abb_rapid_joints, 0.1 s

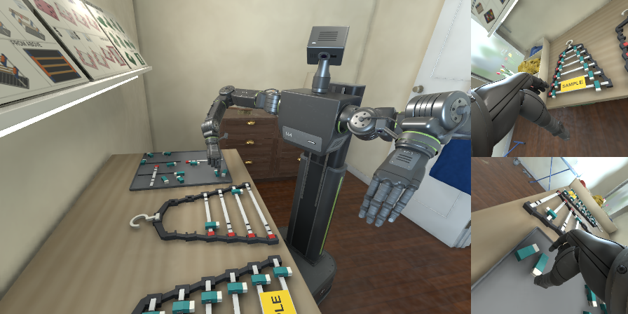R joints 98 85 -122 124 102 -38 -42, 372 -262 39, 0 0 -100, 38 92 0, 37, tips 12 6 105, 12 73 105, 5 36 62, -9 34 56, -18 33 50. L joints 27 103 -12 119 91 -65 28, 437 400 270, 0 0 -100, -100 0 0, 81, tips 13 10 103, 18 -89 104, 3 -90 105, -11 -90 102, -24 -88 86. Torso joints 690. Base. Camera 874 490 523, -57 -70 -42, -78 62 4
T_ROB_R: MoveAbsJ [97.8,85.2,-121.8,124.1,102.0,-38.4,-42.2], vmax, fine, tool0;
T_ROB_R: g_MoveTo 36.6;
T_ROB_R: Set_thumb [12.4,5.7,104.8];
T_ROB_R: Set_index [12.3,73.3,105.2];
T_ROB_R: Set_middle [5.2,36.4,62.2];
T_ROB_R: Set_ring [-8.7,33.7,55.5];
T_ROB_R: Set_little [-17.8,32.9,49.7];
T_ROB_L: MoveAbsJ [27.0,102.8,-12.0,118.6,91.0,-64.6,28.1], vmax, fine, tool0;
T_ROB_L: g_MoveTo 80.6;
T_ROB_L: Set_thumb [12.6,10.4,103.3];
T_ROB_L: Set_index [17.7,-89.1,104.2];
T_ROB_L: Set_middle [3.3,-89.6,105.2];
T_ROB_L: Set_ring [-10.5,-90.1,102.1];
T_ROB_L: Set_little [-23.7,-87.9,85.7];
Set_torso [690.2];
Set_base [0.0,0.0,0.0];

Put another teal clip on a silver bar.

T_ROB_R: MoveAbsJ [96.0,84.0,-122.7,123.0,100.9,-36.2,-42.5], vmax, fine, tool0;
T_ROB_R: g_MoveTo 36.3;
T_ROB_R: Set_thumb [12.3,6.5,104.8];
T_ROB_R: Set_index [12.4,73.2,105.2];
T_ROB_R: Set_middle [5.2,36.4,62.3];
T_ROB_R: Set_ring [-8.8,33.6,54.9];
T_ROB_R: Set_little [-17.6,32.9,49.0];
